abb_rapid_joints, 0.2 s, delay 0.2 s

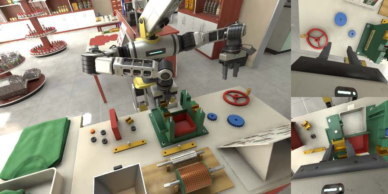R joints 110 21 -104 98 -61 85 -111, 378 -46 184, -20 -1 -98, -5 100 0, 35. L joints 129 83 -108 129 -82 95 48, 344 327 233, 20 1 -98, 4 -100 0, 50. Torso joints 382. Base. Camera 885 -193 661, -77 10 -63, 21 97 -11
T_ROB_R: MoveAbsJ [109.8,21.2,-104.2,98.0,-61.3,85.2,-111.0], vmax, fine, tool0;
T_ROB_R: g_MoveTo 35.1;
T_ROB_L: MoveAbsJ [128.7,83.1,-107.6,128.6,-82.2,95.5,47.5], vmax, fine, tool0;
T_ROB_L: g_MoveTo 50.1;
Set_torso [381.8];
Set_base [0.0,0.0,0.0];

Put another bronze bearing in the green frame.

T_ROB_R: MoveAbsJ [108.1,23.3,-103.3,97.3,-59.5,84.9,-113.2], vmax, fine, tool0;
T_ROB_R: g_MoveTo 24.8;
Set_base [-0.2,0.0,0.0];
